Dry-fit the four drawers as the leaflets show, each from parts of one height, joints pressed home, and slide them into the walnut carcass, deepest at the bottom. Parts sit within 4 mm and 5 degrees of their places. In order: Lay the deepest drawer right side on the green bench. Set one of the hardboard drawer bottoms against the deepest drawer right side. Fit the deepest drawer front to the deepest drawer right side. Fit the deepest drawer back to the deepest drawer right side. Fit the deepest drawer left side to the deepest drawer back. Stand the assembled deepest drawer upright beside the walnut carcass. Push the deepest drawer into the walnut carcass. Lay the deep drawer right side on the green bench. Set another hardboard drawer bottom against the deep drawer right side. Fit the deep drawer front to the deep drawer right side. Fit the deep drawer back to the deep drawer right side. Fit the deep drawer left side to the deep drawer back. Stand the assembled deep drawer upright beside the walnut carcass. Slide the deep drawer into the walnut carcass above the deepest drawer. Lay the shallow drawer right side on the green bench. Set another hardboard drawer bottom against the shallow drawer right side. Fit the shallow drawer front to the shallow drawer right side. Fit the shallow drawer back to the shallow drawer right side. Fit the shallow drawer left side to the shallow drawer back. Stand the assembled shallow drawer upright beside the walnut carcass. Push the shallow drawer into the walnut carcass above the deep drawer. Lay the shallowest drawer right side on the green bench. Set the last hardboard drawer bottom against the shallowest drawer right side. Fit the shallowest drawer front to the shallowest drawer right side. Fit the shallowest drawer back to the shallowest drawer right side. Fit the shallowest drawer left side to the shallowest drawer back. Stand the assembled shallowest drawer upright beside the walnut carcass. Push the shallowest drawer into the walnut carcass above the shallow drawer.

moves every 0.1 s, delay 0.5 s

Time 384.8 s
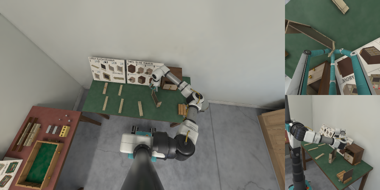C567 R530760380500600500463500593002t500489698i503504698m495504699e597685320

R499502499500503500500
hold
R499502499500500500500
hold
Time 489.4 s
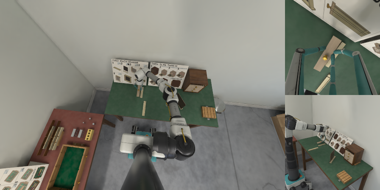C567 R493784394500600500600500492022t500468699i505507697m491507697e553686332

B499442498
B499448498
B499454498
B499462498
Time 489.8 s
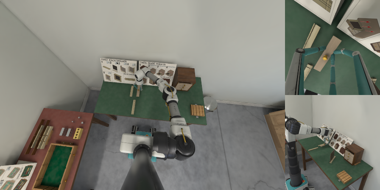C567 R491784395500600500600500492022t500468699i505507696m491507696e551686332

B499471499
B499481499
B500490500
hold
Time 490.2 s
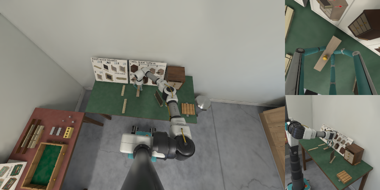C567 R490784395500600500600500492022t500468699i505507696m491507696e548686333

hold
hold
hold
hold
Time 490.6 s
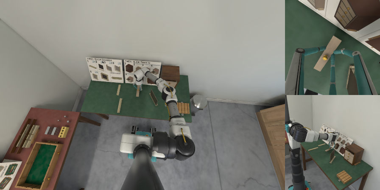C567 R488784395500600500600500492022t500468699i505507696m491507696e546686333

R506492489504491504500t500537487i500480495m502483495
R510485478508482509500t500548480i486473488m516475488
R518477466512475514500t500545482i485471487m517474487
R522472458514472518500t500541485i486469487m516472487
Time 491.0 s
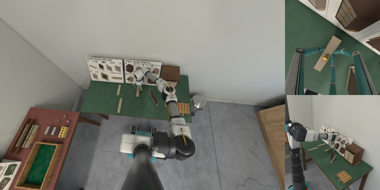C567 R491784395500600500600500492022t500468699i505507696m491507696e550686333

R524468451515474521500i488468487
R526466446516477523500i489468488m514471488
R528465443517481524500
R529465443517485524500i490467488m512471488
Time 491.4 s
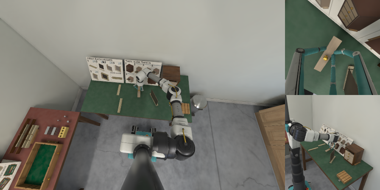C567 R494781390492599507599508509021t500471698i504509696m493509696e568685331

R530467443517490524500i491468488
R530468444517494523500
R533470444519497522500
R535472444520500521500i491469489m511470488
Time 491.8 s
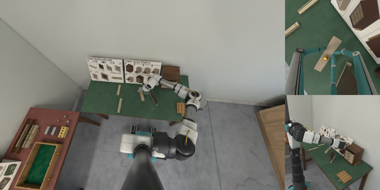C567 R500769374464591520588526539020t500470698i504508696m493508696e602685317

R539477445522504519500
R542483448523508517500
R539490457522509513500
R533497468519509508500
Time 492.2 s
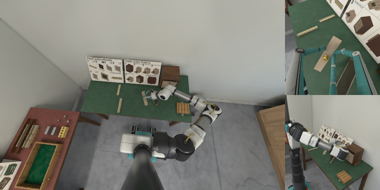C567 R509758357439572533575539553020t500470698i504508696m493508696e627686289

R525503478516508504500
R522505484515508502500
R524508487517509501500
R534517490524513499500
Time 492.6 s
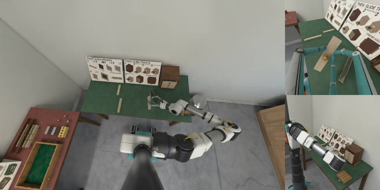C566 R523750342430548554571538559020t500469698i504508696m493508696e641679259

R543528494529516497500
R547535502532518493500
R540534511530516492500
R525526521521511493500
